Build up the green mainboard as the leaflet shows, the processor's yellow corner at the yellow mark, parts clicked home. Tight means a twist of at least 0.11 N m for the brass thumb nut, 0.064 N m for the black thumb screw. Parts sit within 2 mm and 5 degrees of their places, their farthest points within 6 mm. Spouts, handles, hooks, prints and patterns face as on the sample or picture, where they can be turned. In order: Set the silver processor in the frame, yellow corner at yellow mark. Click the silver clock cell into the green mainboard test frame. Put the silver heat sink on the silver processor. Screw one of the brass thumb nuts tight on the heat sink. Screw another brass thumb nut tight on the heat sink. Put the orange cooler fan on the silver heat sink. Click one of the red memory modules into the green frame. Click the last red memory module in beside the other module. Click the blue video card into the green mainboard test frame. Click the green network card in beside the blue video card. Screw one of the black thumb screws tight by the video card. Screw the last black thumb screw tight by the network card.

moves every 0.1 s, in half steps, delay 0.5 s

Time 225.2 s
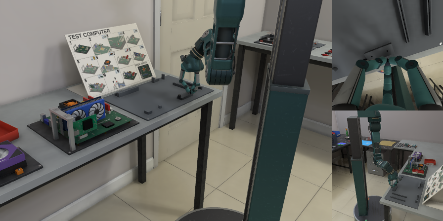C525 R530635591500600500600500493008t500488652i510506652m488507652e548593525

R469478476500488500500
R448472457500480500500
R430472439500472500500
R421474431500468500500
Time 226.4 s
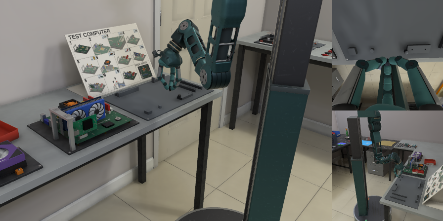C525 R504624568501600500595499530008t500488652i510506652m488507652e543594519

R417478432498466501500
R415478430498466501500
R415478430498468501500
R415478430498468501500
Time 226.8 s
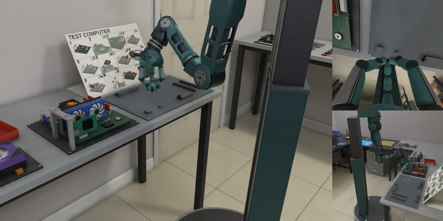C525 R485619553501600501585499553008t500488652i510506652m488507652e538593519

R415478430497466503500
R415476430497466503500
R417476432498466501500
R418478430498466501500
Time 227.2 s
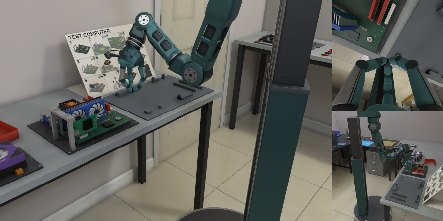C525 R467614537501600501568499573008t500488652i510506652m488507652e528591520

R417478429498466501500
R417478429498468501500
R418480430498468501500
R419484432500468503500
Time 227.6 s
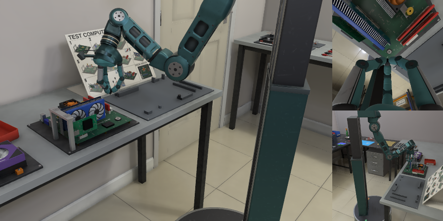C525 R448609522501600500547499588008t500488652i510506652m488507652e512586520

R422488435500468503500
R435500445500472500500
R452510459500480500500
R471518478498488501500
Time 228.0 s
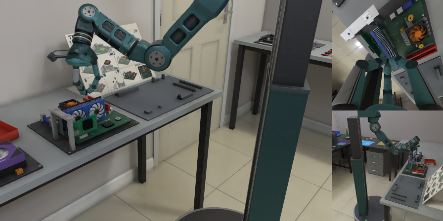C525 R430605506501600500523500597008t500488652i510506652m488507652e495576516

R487520490
R496516498
R499512498
hold
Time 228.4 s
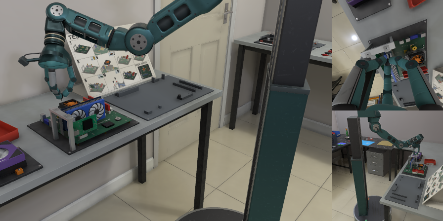C525 R414603493501600500501500600008t500488652i510506652m488507652e479561509

R500502500
hold
hold
Ri489494494m512493493
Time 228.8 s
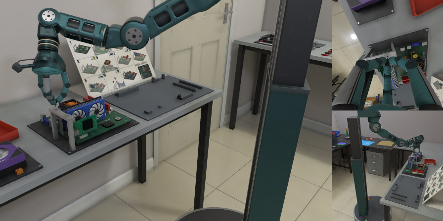C525 R411607490501600500497500600008t500488652i510506652m488507652e476556508

hold
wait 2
R501502502501498502500
R503504503
R501506502
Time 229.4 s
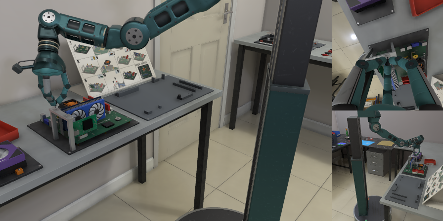C525 R411608490500600500497500600008t500488652i510506652m488507652e476556508

R500506500
R500508500
R500508500
R500508500
R500508500
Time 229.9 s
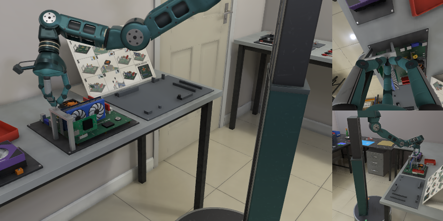C525 R411608491500600500497500600008t500488652i510506652m488507652e477557508

R500510500
hold
hold
R500506503500530500500
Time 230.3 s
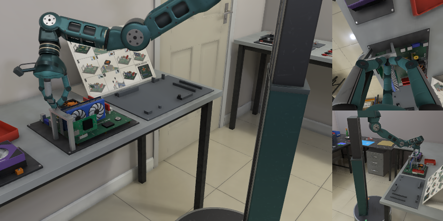C525 R411610491500600500497500600008t500488652i510506652m488507652e477557508

R500506503500558500500
R500506503500568500500
R500506503499568498500
R500504503499568498500
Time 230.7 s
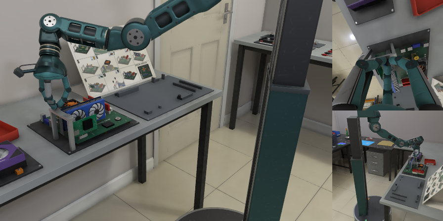C525 R411611491499600500497500600008t500488652i510506652m488507652e477557508

R500504503502568499500
R500504503502568499500
R501504502500564500500
R501502502501542502500
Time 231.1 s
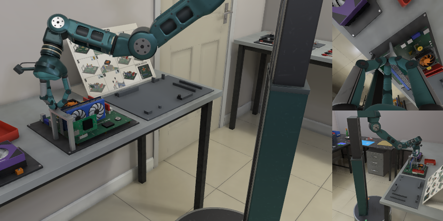C525 R411611491500600500536500593008t500488652i510506652m488507652e482564507

hold
hold
R498504501500500500500
hold
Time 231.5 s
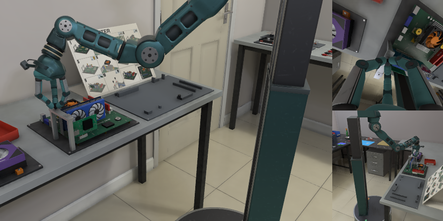C525 R411611491501600500577500564008t500488652i510506652m488507652e487570505

hold
R500502503t500505498i494497497m506496497
R500500506t500501500i499500500m501500500
R500500518t500499500i501500500m499500500
R497498531t500499500i502501500m499501500
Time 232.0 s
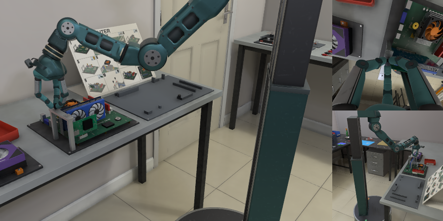C525 R411611491500600500584500554008t500488652i510506652m488507652e489572504

R488498523500496500500t500499499i503502500m499501499
R479498500500492500500t500499499i503502500m499500499
R479500478500490500500
R485498463500490500500t500498500
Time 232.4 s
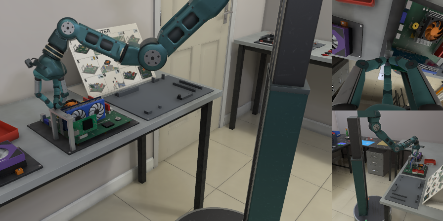C525 R411611491500600500584500554009t500487652i510506652m487507652e489572504

R494500458500490503500m506497497
R505500469500490503500m508496496
R525500487500490500500i502501500m504498498
R535498502500490500500t500499500m501499500
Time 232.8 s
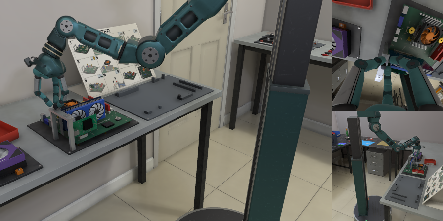C525 R410610494501600500582499557017t500485652i513507652m482511653e487570506

R540502513499490498500m500500501
R535502517499490498500i495497498
R512500521499490498500m500500501
R491500526500490497500i499499500
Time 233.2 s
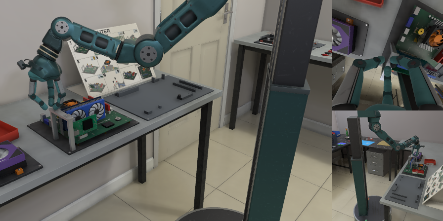C525 R409610487500600500578500563017t500483652i514508652m484509651e487569503

R475502526502490499500
R466502528501490502500
R467502520500492500500t500504499
R474500501500492500500t500504499
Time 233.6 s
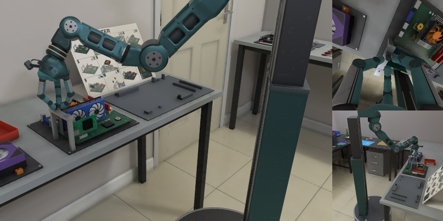C525 R415610490499600500572500569019t500482652i517510653m485509652e491573505

R485498476500490500500t500501500m499500500
R493500461500488500500
R501498455498488501500t500499500
R508500457500490503500m505497498
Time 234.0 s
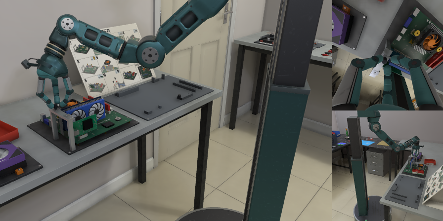C525 R412610493500600500566500575021t500479653i516509652m485509652e487570507

R519502479500490500500m506496498
R530502501500490500500m502499499
R532500520500492500500
R534502529500492497500
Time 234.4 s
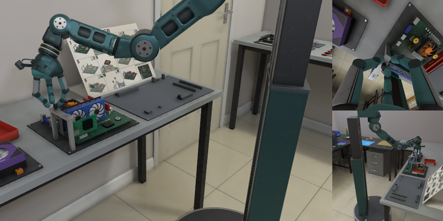C525 R409610493501600500560499580022t500482652i516509652m480512654e483565507

R523502528499490496500i494497498m499500501
R498498525499490498500
R477500522500490500500i499499499
R466502518501490502500
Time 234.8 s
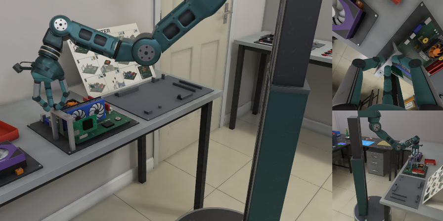C525 R411610486499600500553500585021t500482652i518511654m485509652e486568505

R462502514501492502500t500504499
R470502502500492500500
R483498483500490500500
R496498467500490500500i501500501
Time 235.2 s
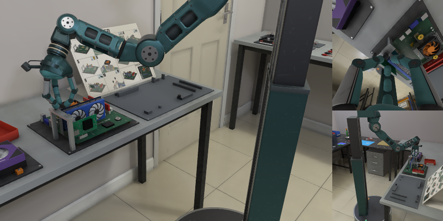C525 R415610492500600500547500588020t500481653i515509653m484509653e487569508

R508498462500490500500t500499500
R515500459500490500500m504498498
R519502473500490500500m507496497
R525502495500490500500
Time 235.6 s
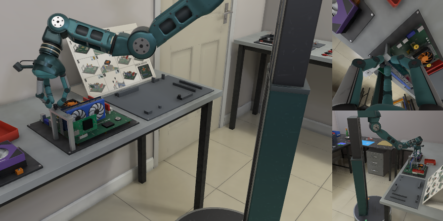C525 R408611494500600500540500592019t500482653i515509652m484509653e481563509

R528500518500490500500m501500500
R529500531499490498500
R521502535499490498500i496498498
R506500529499490498500i494496497
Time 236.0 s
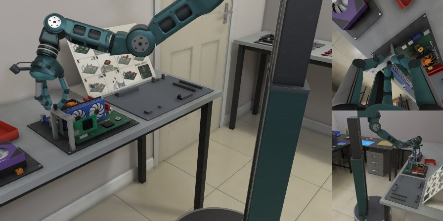C525 R410610488500600500533500595022t500482652i516509653m481511654e480562506

R484498521502490499500
R468500511502490499500i499500500
R460500505501490502500t500502499
R456500500500492503500t500503499
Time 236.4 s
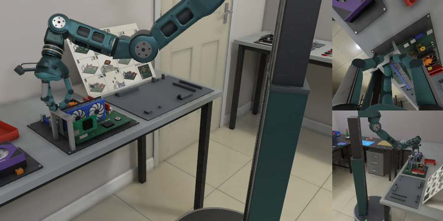C525 R414610489500600500525500597023t500481652i521512655m485509652e484566507

R460500489501492504500
R485504476500492500500
R507500468500490500500
R522498464498490501500t500499500
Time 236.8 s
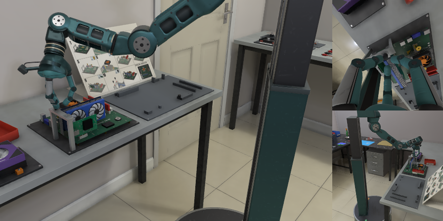C525 R414610493502600500516500599020t500480653i515509652m485509652e480562509

R531502466498490501500
R537502469499488498500m503498499
R534500487499490498500
R524500519500492500500
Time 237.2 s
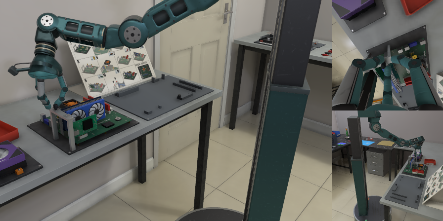C525 R407610492501600500509499600021t500482652i516509653m482510653e475555508

R514502538m500500499
R506504542i494496497m499500500
R495502528i493496497
R482496497
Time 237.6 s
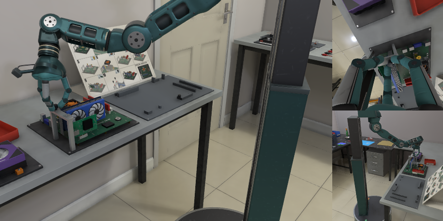C525 R412610488500600500500500600020t500481652i516509653m484509653e478560506

R483498486i499500500
R490500488t500501500
Ri501501501
hold
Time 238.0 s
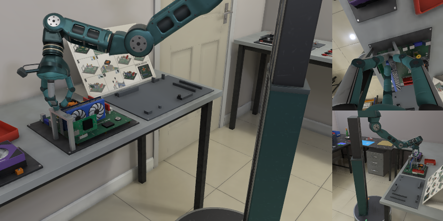C525 R414611491500600500496500600022t500481652i519511654m485509652e480562508

hold
hold
hold
hold
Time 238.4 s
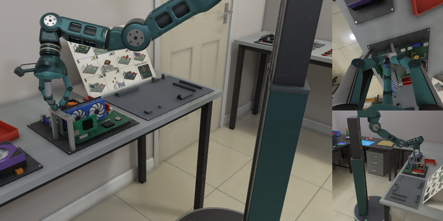C525 R412610491500600500497500600019t500481652i515509652m484509652e477558508

hold
hold
R501498502
hold
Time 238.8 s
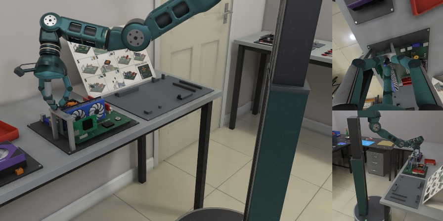C525 R412610491500600500497500600019t500482652i516509653m484509652e477558508

Rt500505500i495497500m504497500
hold
Rt500505500i495497500m505497500
Rt500505500i495497500m505497500
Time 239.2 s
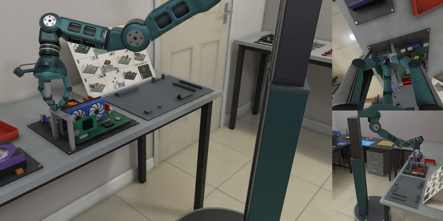C525 R411610491500600500497500600019t500482652i516509653m484509652e477558508

Rt500503499i495497498m504498498
Rt500510495i486492491m513492492
Rt500517490i478487484m521488485
Rt500519489i476486482m523487483
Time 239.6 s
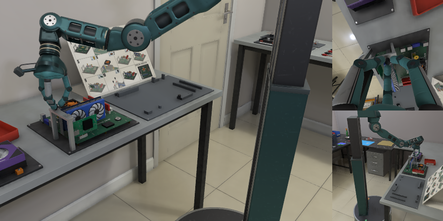C525 R412610491500600500497500600013t500485652i513507653m487508653e477558508

R500500500500516500500t500518489
R500498500500544500500
R501498502500564500500
R500498500500570500500
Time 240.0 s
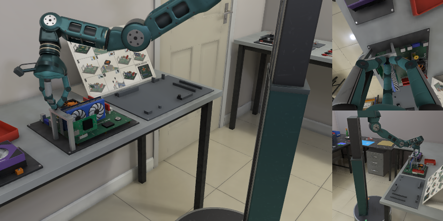C525 R411610491500600500497500600009t500487653i511506653m489507653e477558508

R501498502500570500500
R501498502500570500500
R500498503500556500500
R500498500500528500500
